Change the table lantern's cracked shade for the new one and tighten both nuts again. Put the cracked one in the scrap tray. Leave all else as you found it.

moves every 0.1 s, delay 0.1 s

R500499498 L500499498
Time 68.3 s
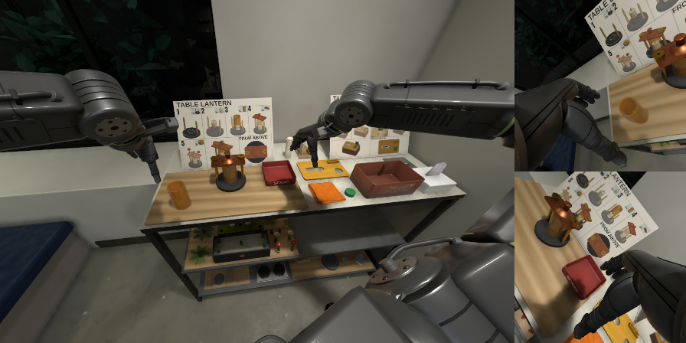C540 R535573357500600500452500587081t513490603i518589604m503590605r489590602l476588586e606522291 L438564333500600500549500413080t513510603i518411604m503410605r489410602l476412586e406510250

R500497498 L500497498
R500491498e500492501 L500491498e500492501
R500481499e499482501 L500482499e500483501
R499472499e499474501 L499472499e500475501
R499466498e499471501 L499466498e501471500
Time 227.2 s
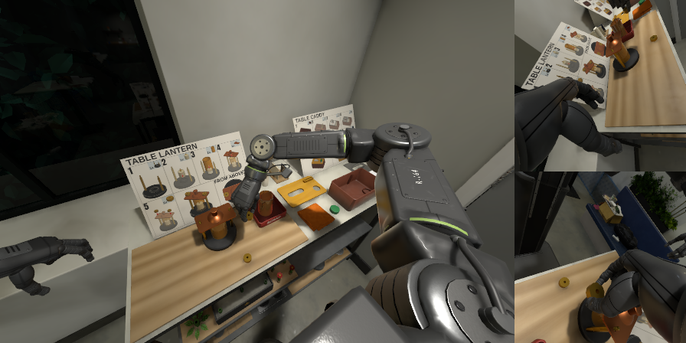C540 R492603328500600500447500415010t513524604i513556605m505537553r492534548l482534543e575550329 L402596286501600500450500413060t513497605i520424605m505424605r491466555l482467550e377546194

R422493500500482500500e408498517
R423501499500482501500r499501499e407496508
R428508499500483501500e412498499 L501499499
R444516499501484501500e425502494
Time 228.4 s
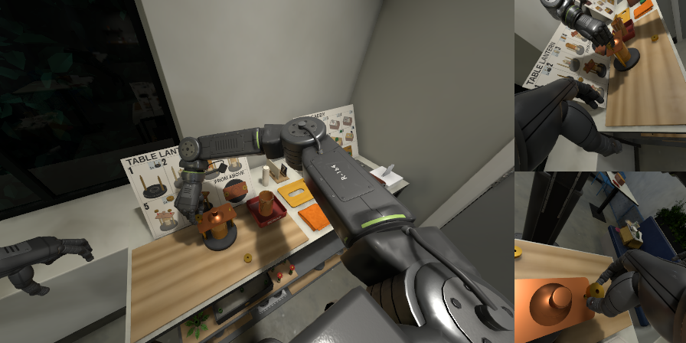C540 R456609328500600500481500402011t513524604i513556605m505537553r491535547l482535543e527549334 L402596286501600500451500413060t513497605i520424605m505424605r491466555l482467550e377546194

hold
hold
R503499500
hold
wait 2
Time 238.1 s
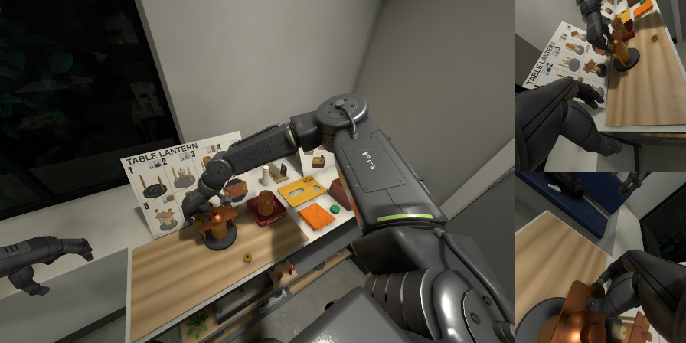C540 R456613329501600501403501476011t513523604i513556605m506537554r492534549l482533544e544538334 L402596286501600500451500413060t513497605i520424605m505424605r491466555l482467550e377546194

R501499500500520501500e475456483
R502499500500519500500
R503499500500518500500e468459478
R503499499500518499500e487483491
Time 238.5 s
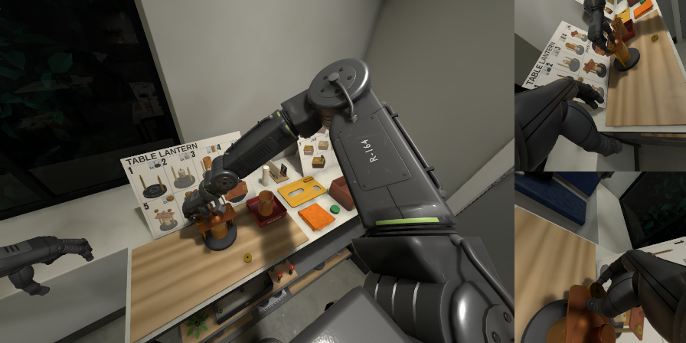C540 R456613329500600500400500499011t513523604i513555605m506537553r492535548l482534544e538523329 L402596286501600500451500413060t513497605i520424605m505424605r491466555l482467550e377546194

R502500498499522499500
R502501499499538500500e529548524
R502499501500554501500
R502498502502566502500
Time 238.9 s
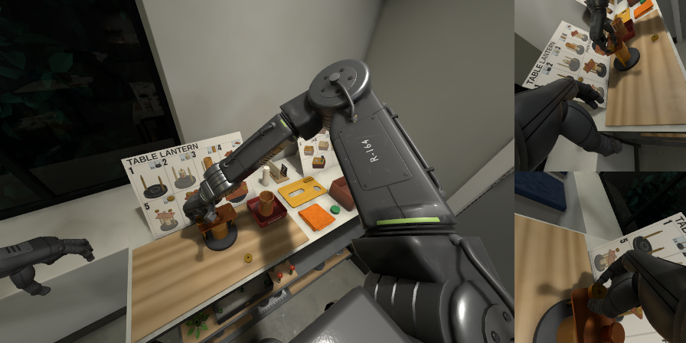C540 R456613328502600499404502528011t510524604i513556605m506537553r492535548l482534544e538524329 L402596286501600500451500413060t513497605i520424605m505424605r491466555l482467550e377546194

R502498501502571502500e472525505
R501499500502572501500e453508496
R501499500501571500500e438488483
R502500499501571500500e429472470
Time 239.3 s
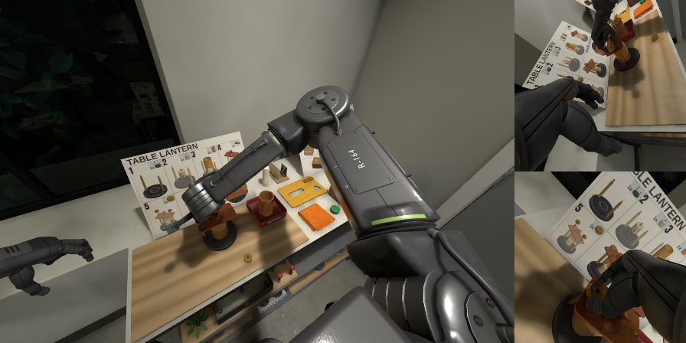C540 R456613329500600499451501587011t513523604i513556605m506537553r492535548l482534544e534534333 L402596286501600500451500413060t513497605i520424605m505424605r491466555l482467550e377546194

R502499499501571499500e426466459
R502499499501572499500e431472455
R502498499501569499500e444489464
R502498499501559499500e458498472
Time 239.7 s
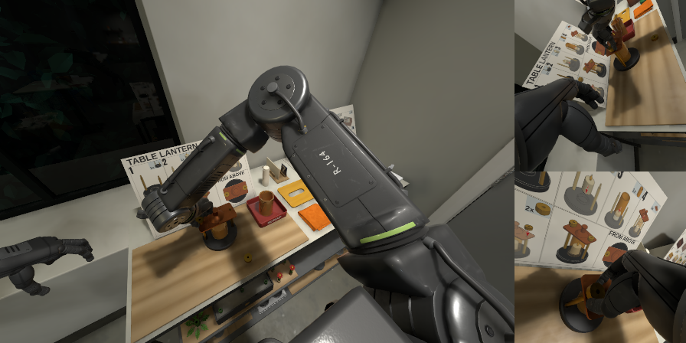C540 R456613329499600500528501596011t512522604i513555605m506537553r492535548l482534544e512525322 L402596286501600500451500413060t513497605i520424605m505424605r491466555l482467550e378546194

R502499498500545499500e470501479
R502499498500528500500t503514496i502488496r500501499l500501499
hold
hold
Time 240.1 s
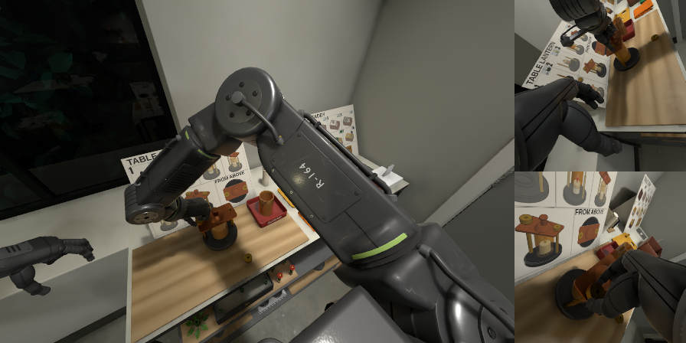C540 R456613329499600500570500572011t512522604i513555605m506537553r492535547l482535543e501524314 L402596286501600500451500413060t513497605i520424605m505424605r491466555l482467550e378545194

hold
hold
hold
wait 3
R502499499500493500500t501509498i500491498
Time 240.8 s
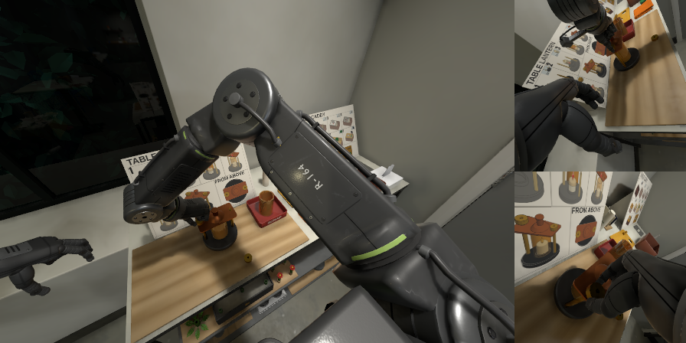C540 R456613329499600501571500570011t513523604i513555605m506537553r492535547l482535543e500524313 L402596286501600500451500413060t513497605i520424605m505424605r491466555l482467550e378546194

R502499499500484500500t500502500i500498500e509500507
R502499499500467500500t500499500i500501500
R502499499500451500500t500498500i501501500e525492513
R502499499500440500500t500498500i501502500
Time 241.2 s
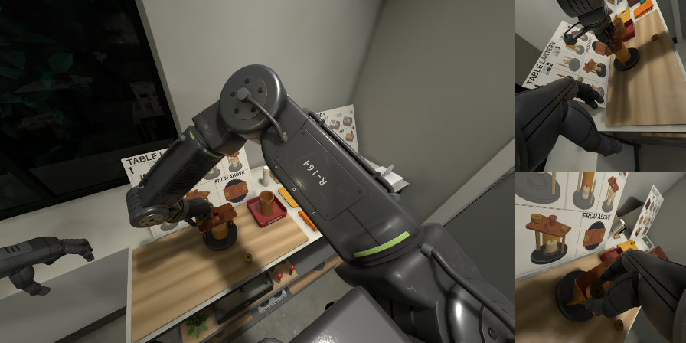C540 R456613329500600500554500584013t513521605i513557605m506537553r492535547l482535543e502523315 L402596286501600500451500413060t513497605i520424605m505424605r491466555l482467550e378546194

R502499499500435500500t499498500i500502500e544500526
R502499499500433500500t499498500e555511533
R501499499500433500500e564522538
R502500499500433501500i500501500m500499504r500498502l500499501e569529535
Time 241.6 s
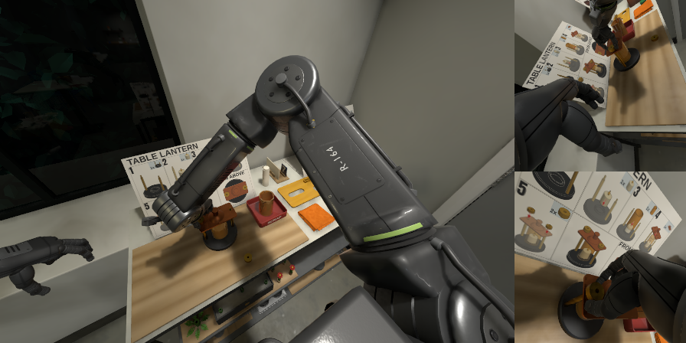C540 R456613329501600500485500599017t513519605i513559605m506537553r492535547l482535543e515522322 L402596286501600500451500413060t513497605i520424605m505424605r491466555l482467550e377546194

R502499499500433501500m500499506r500499505l500498504e566527527
R502499500500433501500m500499506r500499504l500499503e563526520
R503499500500434501500m500500504e551521512
R502499501500441501500m500500503r500500502l500500501e537515507
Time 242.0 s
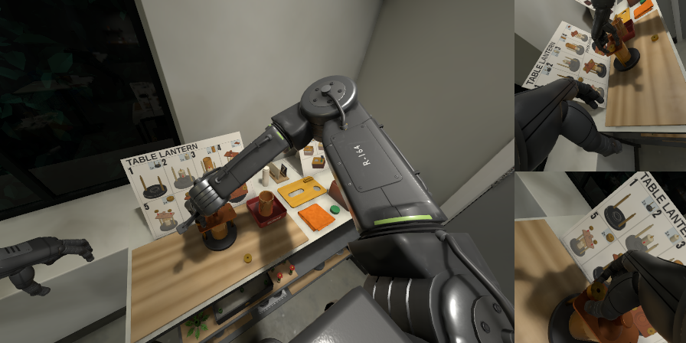C540 R456613328502600500421501561017t513518605i513560605m506536559r492534551l482534546e535530331 L402596286501600500451500413060t513497605i520424605m505424605r491466555l482467550e377546194

R502499501500448502500i499501500l500500501
R501499501500455502500r500500502l500500501e509503501
R499498501500457502500i500499500r500500502l500500501e511523506
R499499501499456502500r500500502l501499503
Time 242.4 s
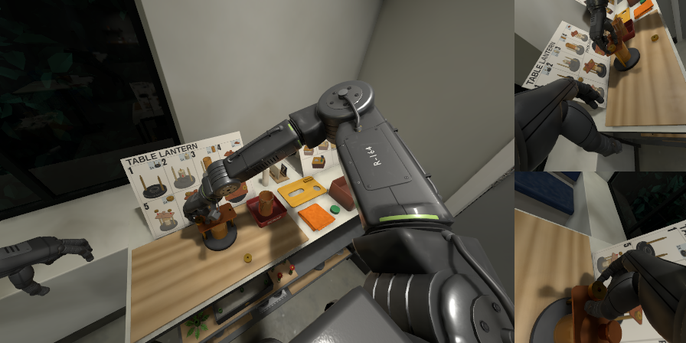C540 R457613328502600501400502507018t513518605i512561605m506536562r492534553l481534547e544532332 L402596286501600500451500413060t513497605i520424605m505424605r491466555l482467550e377546194

R501499501499452501500
R502499501499445501500
R502499500499439501500r500500501
R501499498499435501500e465535502
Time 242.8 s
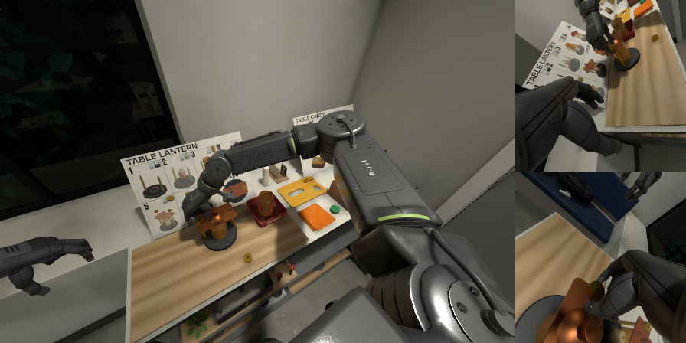C540 R456613329502600501411502454018t513518605i513561606m506536562r492534555l482533550e547546335 L402596286501600500451500413060t513497605i520424605m505424605r491466555l482467550e377546193

R501499498499434501500e454521498
R501499498499442501500e452508496
R500499498499453501500m500500501e456499494 Le500498502
R501499499500470500500
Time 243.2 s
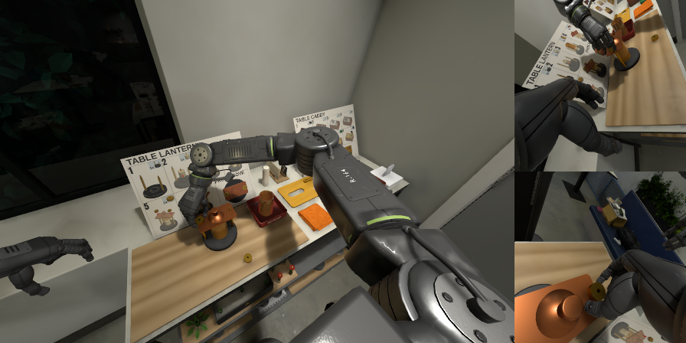C540 R456613329500600500461500408018t513518605i513561606m506536562r492534555l482533550e535555335 L402596286501600500451500413060t513497605i520424605m505424605r491466555l482467550e377546193

R501499499
hold
hold
R502499500500499500500
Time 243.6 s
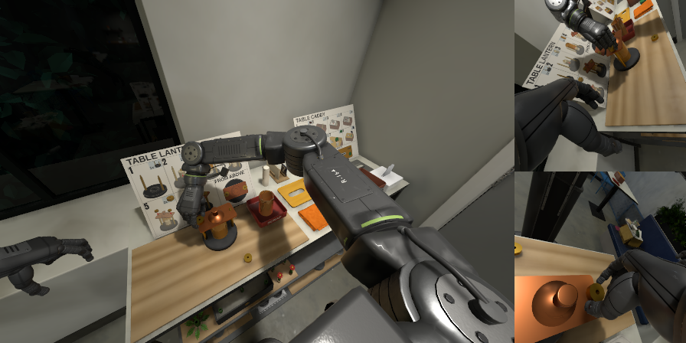C540 R456613328500600500480500402018t513518605i513561606m506536562r492534555l482533550e528554334 L402596286501600500451500413060t513497605i520424605m505424605r491466555l482467550e377545194

hold
hold
hold
R501500499500502500500t500505500i500494500
R501500500500504500500
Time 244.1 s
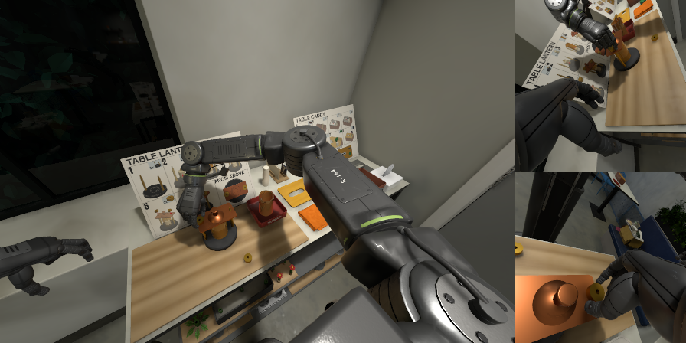C540 R456612329500600500481500402018t513518605i513561606m506536562r492534555l482533550e528554334 L402596286501600500451500413060t513497605i520424605m505424605r491466555l482467550e377545193

R501500500500507500500t500505500i500494500
R501500500500511500500t500502499i500497499
R501500499500521500500t501506499i501492498m500500499r500500499l500500499e516495503 Le500498502
R501500499500533500500t501511497i501488496m500500497r500500497l500500498
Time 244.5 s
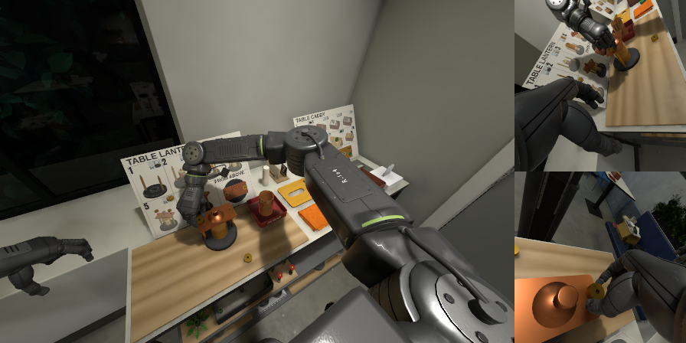C540 R456613329500600500474500403013t513521605i513557606m506536563r492534555l482533550e529554335 L402596286501600500451500413060t513497605i520424605m505424605r491466555l482467550e377545194

R502500500501548500500t501513497i501487496
R502500500500559501500t502513496i502487496m500500497r500500498l501500498e541477502
R502499500500566501500m500500497r500500498l501501498
R502499500500567502500r500500498
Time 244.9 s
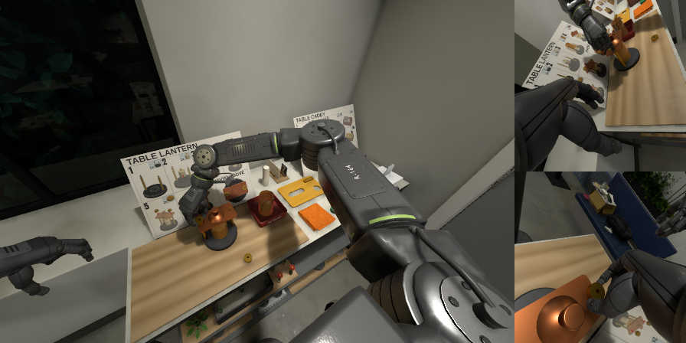C540 R456613329501600501434502425011t512523604i513556605m506536559r492534553l482533548e540550336 L402596286501600500451500413060t513497605i520424605m505424605r491466555l482467550e377545194

R502499499499554502500m500500497r500500498l500500498
R502498499499538502500e492451488
R501499498499526502500t502511497m500500497r499500498l500500498 Le499504500
R501499499500520501500
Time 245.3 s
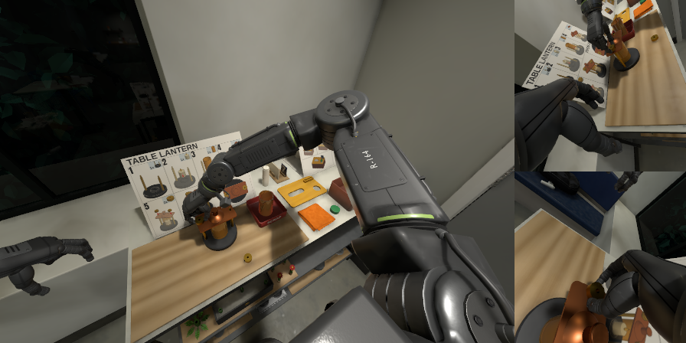C540 R456613329500600500402501480011t512523604i513556605m506536556r492534550l483533545e544534333 L402596286501600500451500413060t513497605i520424605m505424605r491466555l482467550e377545194

R502499499500519500500t502508499i500491498m500501498r500501498e467453477
R503499499500518500500t502505499i500495499l500501499
R503499498500518499500m500501500l500501500e491488493
R502500497499524500500t502505499m500500501r500501500
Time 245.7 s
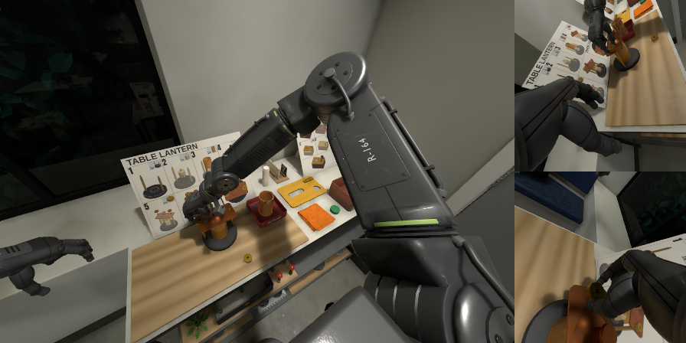C540 R456613329500600500400500502012t512522604i513556605m506537553r492534548l482534544e535520327 L402596286501600500451500413060t513497605i520424605m505424605r491466555l482467550e377546194

R502500498500540500500m500500502e527549523
R502499501501556501500t502505499i501492498
R502498503501567501500t502506499i502490498m499500500
R501497503502571502500t501506499i501487497m500500499r499501499e468521503
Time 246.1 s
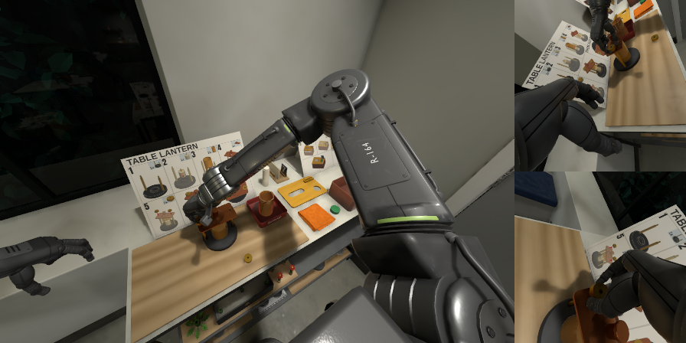C540 R456613327502600499408502538011t513524604i513558605m506537555r492535548l482534544e540529331 L402596286501600500451500413060t513497605i520424605m505424605r491466555l482467550e377546193

R501498501501571501500t499508498i501486496m500500498l500501499e451504494
R502499500501571500500t499510497i501486496e436484481
R503499499501571500500t499512497m500501499e428470468
R503498499501571499500i502487496r500500499e427466458
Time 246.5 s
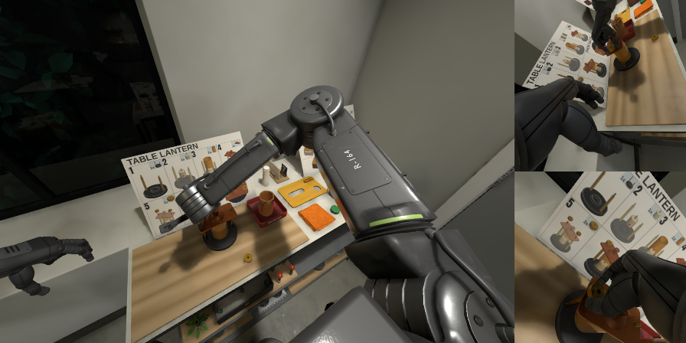C540 R456613329500600499462501593011t514523604i512556605m505537553r491536548l482535543e528533331 L402596286501600500451500413060t513497605i520424605m505424605r491466555l482467550e378546194

R503498499502571499500e435477459
R503498499501567500500e448491466
R503498498501557500500e460498473
R503498498500543500500e470499478
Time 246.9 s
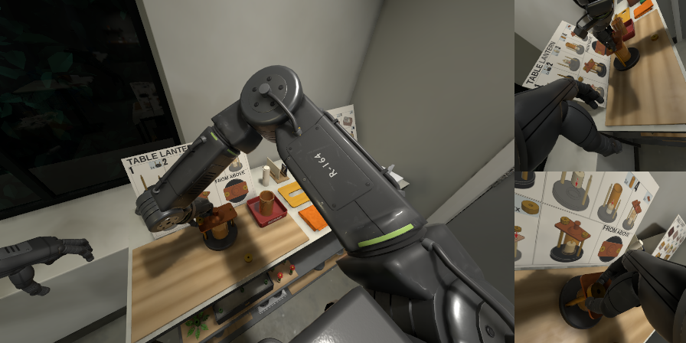C540 R456613329500600500539500592011t514523604i513555605m505538553r491536547l482535543e507524319 L402596286501600500451500413060t513497605i520424605m505424605r491466555l482467550e378546194

R502498498500525500500
R502498498500512500500
hold
Rt498512496
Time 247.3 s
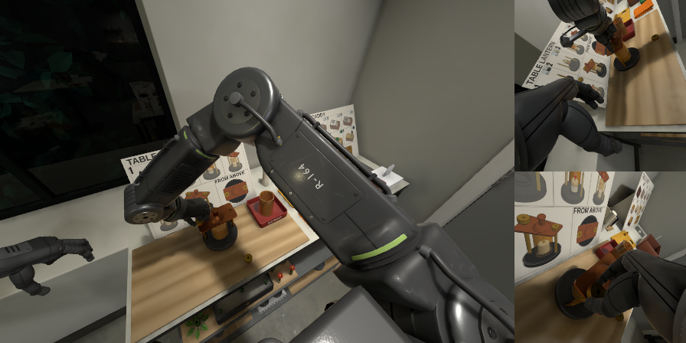C540 R456613329500600500571500571012t514522604i513555605m505538553r491536547l482535543e500524313 L403596286501600500451500413060t513497605i520424605m505424605r491466555l482467550e378546193

hold
R502499499500500500500
hold
hold
hold
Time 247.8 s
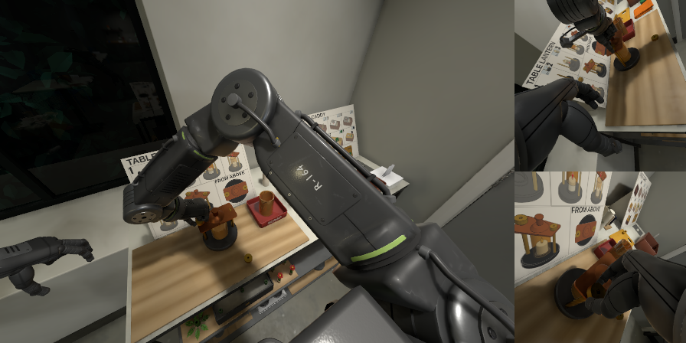C540 R456613329500600501572500569012t514522604i513555605m505538553r491536547l482535543e499524313 L402596286501600500451500413060t513497605i520424605m505424605r491466555l482467550e378546193

R502499499500498500500t498512497
R502499498499492500500t499506499i501494499e505501504
R503498498499483500500t501500500i500501500e511501509
R503498498499466500500t500499500
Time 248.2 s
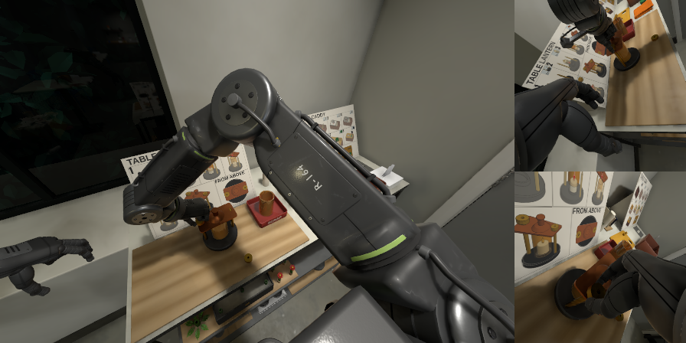C540 R456613329500600501569499572012t514522604i513556605m505538553r491536547l482535543e500524313 L402596286501600500451500413060t513497605i520424605m505424605r491466555l482467550e378546193

R502499499500450500500t500498500i500501500
R501499499500439501500t499498500i500502500e533489516
R501500499499434500500t499498500e545500527
R501499498499433500500i500502500e557511535
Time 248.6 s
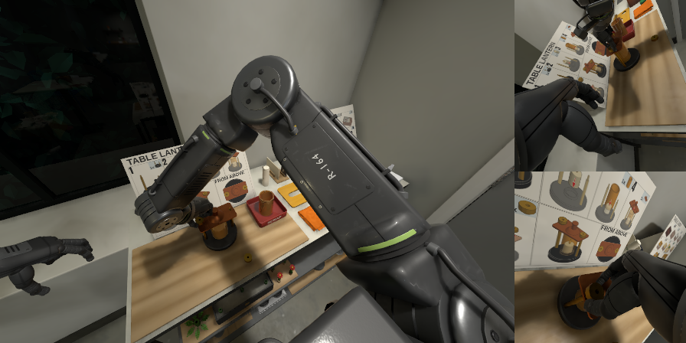C540 R456613329500600501523499597016t514519604i513558605m505538553r491536547l482535543e506521317 L402596286501600500451500413060t513497605i520424605m505424605r491466555l482467550e377546194

R501499499500432501500m500499502r500500501l500500501e564521537
R502500499500432501500i500501500m500499505r500500503l500498502e569529535
R502499499500432501500i500501500m500498506r500497504l501498505e567527527
R502499499500433501500t499499500m500499506r500498505l500499503e562526520
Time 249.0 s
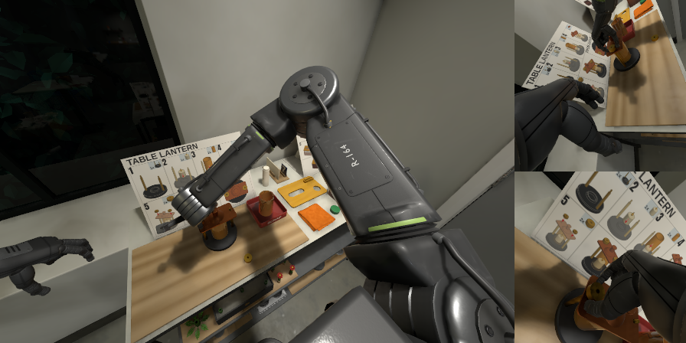C540 R456613328501600500450501586017t514518604i513560605m505537556r491536549l482534545e525526327 L402596286501600500451500413060t513497605i520424605m505424605r491466555l482467550e377546194

R502499500500434501500m500500504r500500503e552521513
R502499500500440502500m500501503r500500503l500500501e539517508
R502499501500447502500
R501498501500454503500r500500502l500500501e510501500
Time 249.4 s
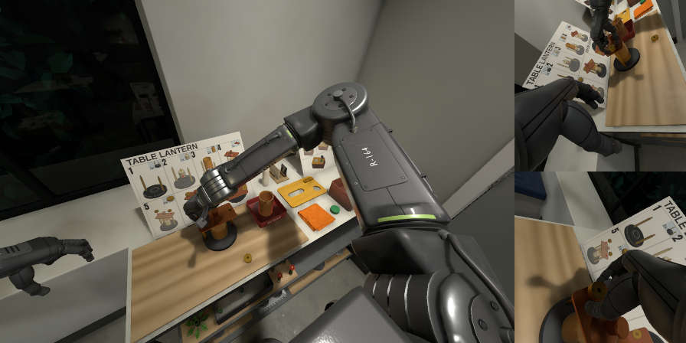C540 R456614328502600500405502532018t513518604i513561605m506537562r491534554l482533548e542533333 L402596286501600500451500413060t513497605i520424605m505424605r491466555l482467550e377546194

R499498502500456502500l500500501e513523506
R498498502500455502500r500500501
R500499501499452502500l501500501
R502499500499446501500
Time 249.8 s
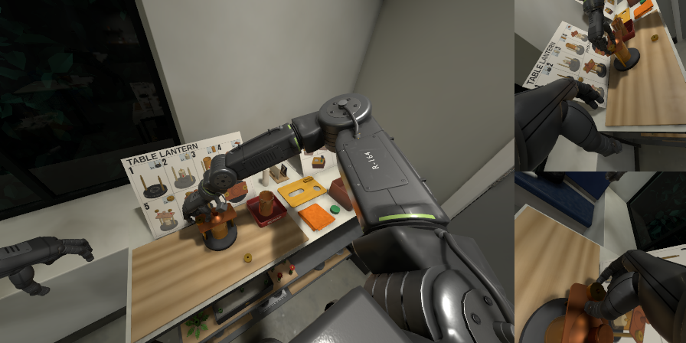C540 R456613329502600501402502482019t513518604i513561605m506537562r491534555l481533549e546538334 L402596286501600500451500413060t513497605i520424605m505424605r491466555l482467550e377546194

R502499499499440501500
R501499498499435501500e465534502
R501499498498434501500l500499501e453520498
R500499498498441501500
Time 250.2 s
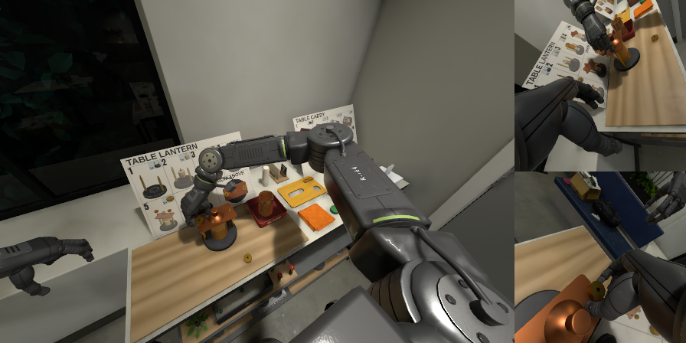C540 R456613329501600501433501426019t513518604i513561605m506537562r491534555l482533549e542553336 L402596286501600500451500413060t513497605i520424605m505424605r491466555l482467550e377546193

R500498499499453501500e456499494 Le500499502
R501498499500470500500
R502499500501484500500
hold
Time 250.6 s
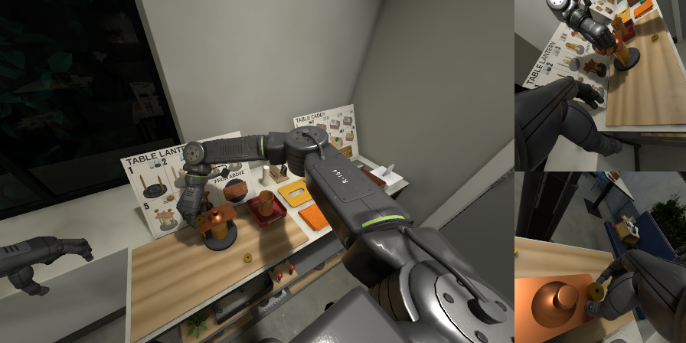C540 R456613328500600499477499403018t513518604i513561605m506537562r492534555l482532550e530554334 L402596286501600500451500413060t513497605i520424605m505424605r491466555l482467550e378546193

hold
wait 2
R501499499
R501499499500501500500t500502500i500497500
R501499499500502500500t500505500i500495500
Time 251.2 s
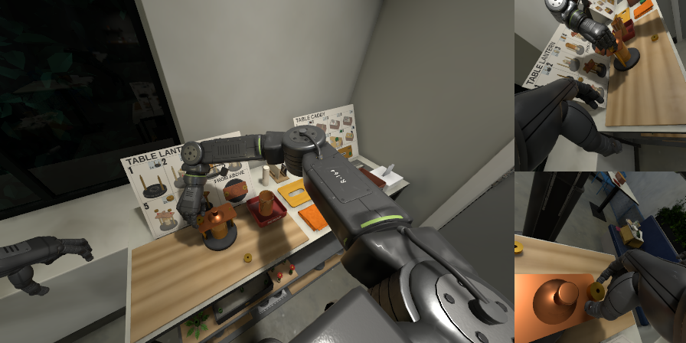C540 R456613329500600500481500402018t513518604i513561605m506537562r492534555l482532550e528554334 L402596286501600500451500413060t513497605i520424605m505424605r491466555l482467550e377546193

R501499499500504500500i500495500
R501500499500507500500t500504500i500494500
R501500499500511500500t500502500i500497499
R501500499500521500500t501507499i501492498m500500499r500500499l500500499e515496503
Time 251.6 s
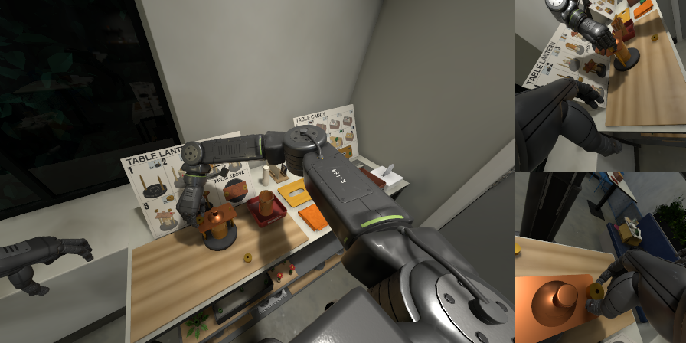C540 R456613328500600500477500403014t513521605i513557606m506537562r492534555l482532550e529554334 L402596286501600500451500413060t513497605i520424605m505424605r491466555l482467550e377546193

R502500500500532500500t501512497i501488496m500500497r500500497l501500498
R502500500500547501500t502514496i502487496e537486504
R502500500500559501500t502515496i502486496m500500497l501501498
R502499500500567501500t501514496m500500497r500500498l501500498e536463498
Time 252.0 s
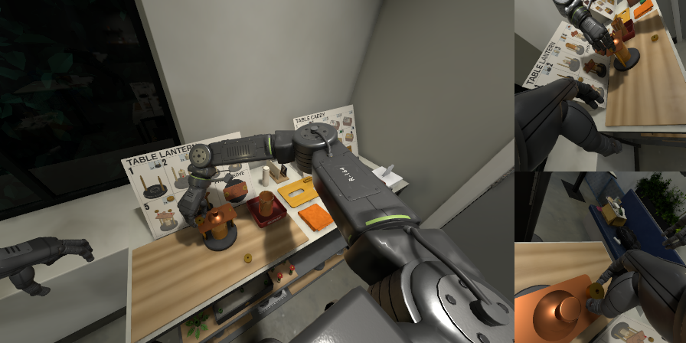C540 R456613328501600501448501415012t513522604i513556605m506537560r492534553l482533548e536552335 L402596286501600500451500413060t513497605i520424605m505424605r491466555l482467550e377546194

R502499499500567501500r500500498l500500498
R502499499499554502500t501513497m500500497r500500498l500500498
R501499499499538502500
R501499499499526502500m500500498r500500498l500500498
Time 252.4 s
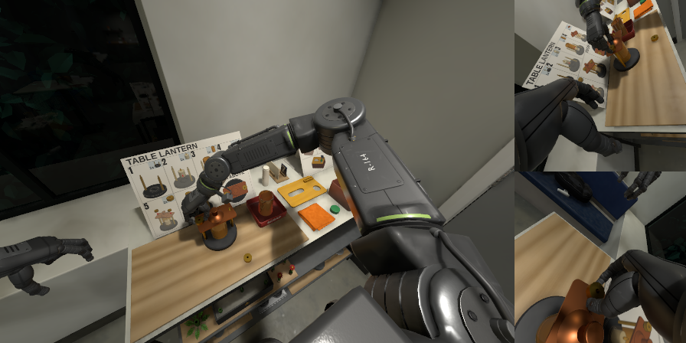C540 R456613329501600501405501470011t513523604i513556605m506537556r492534551l482533546e544537334 L402596286501600500451500413060t513497605i520424605m505424605r491466555l482467550e377546194

R501499499500520501500m500500498r500500498l500501498
R502499499500519500500e467453477
R503499499500518499500
R502500498500518499500t502514496m500501499r500501499l500501499e490487493
